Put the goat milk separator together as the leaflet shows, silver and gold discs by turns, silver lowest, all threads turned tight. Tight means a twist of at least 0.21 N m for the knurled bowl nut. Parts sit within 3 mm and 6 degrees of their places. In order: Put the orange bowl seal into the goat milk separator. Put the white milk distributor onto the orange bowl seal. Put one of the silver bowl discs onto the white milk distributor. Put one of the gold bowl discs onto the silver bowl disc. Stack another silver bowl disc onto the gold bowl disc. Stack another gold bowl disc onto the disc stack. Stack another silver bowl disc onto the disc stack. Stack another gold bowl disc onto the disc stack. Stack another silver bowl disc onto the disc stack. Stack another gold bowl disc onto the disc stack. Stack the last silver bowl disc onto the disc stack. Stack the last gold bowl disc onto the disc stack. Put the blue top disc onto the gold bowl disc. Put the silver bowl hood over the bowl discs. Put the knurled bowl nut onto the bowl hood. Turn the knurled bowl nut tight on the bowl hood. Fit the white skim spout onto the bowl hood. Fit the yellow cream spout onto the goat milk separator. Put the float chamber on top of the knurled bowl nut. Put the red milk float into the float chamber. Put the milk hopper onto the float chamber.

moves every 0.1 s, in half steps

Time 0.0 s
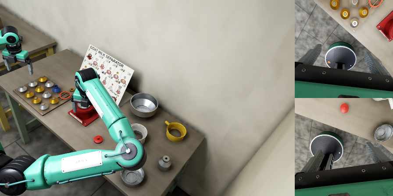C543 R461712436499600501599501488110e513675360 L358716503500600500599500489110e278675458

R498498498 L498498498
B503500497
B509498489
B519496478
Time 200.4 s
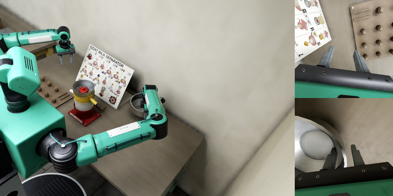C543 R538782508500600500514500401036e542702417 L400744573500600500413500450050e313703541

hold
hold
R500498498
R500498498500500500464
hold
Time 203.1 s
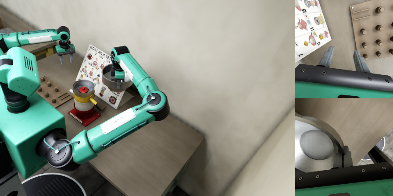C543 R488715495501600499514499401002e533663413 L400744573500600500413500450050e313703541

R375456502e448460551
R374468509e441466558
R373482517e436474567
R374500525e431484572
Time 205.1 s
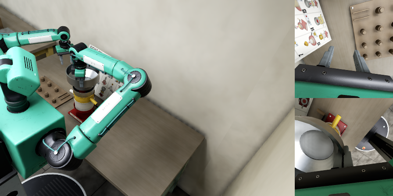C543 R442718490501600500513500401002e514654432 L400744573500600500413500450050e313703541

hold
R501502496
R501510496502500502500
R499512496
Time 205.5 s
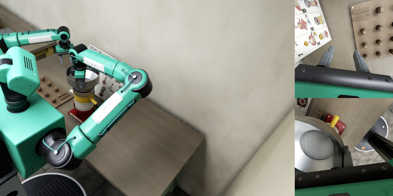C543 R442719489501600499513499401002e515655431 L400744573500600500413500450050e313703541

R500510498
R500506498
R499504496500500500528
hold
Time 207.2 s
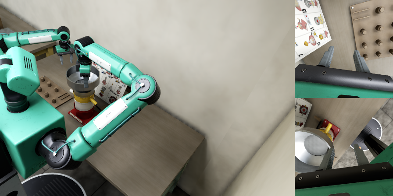C543 R454700475500600500513500401050e524649413 L400744573500600500413500450050e313703541

R567486412500500500500e554514408
R548496435e542518434
R529502460e525516460
R513504480e512510482
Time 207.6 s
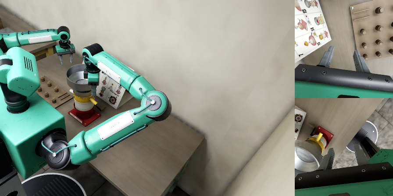C543 R464699461500600501514501401050e532652398 L400744573500600501413500450050e313703541

hold
hold
hold
hold
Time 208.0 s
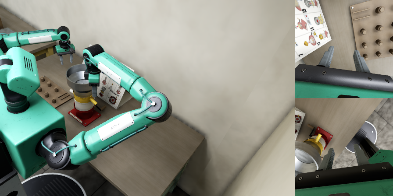C543 R465699461500600500513500401050e533652397 L400744573500600500413500450050e313703541

hold
hold
hold
hold
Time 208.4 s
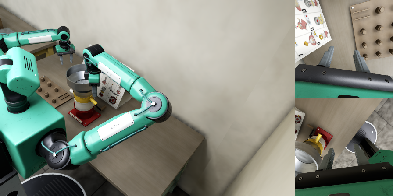C543 R465699461500600500513500401050e533652397 L400744573500600500413500450050e313703541

hold
hold
hold
hold
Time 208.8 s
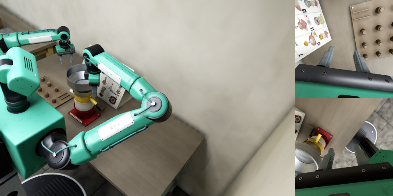C543 R465699461500600500513500401050e533652397 L400744573500600500413500450050e313703541

done
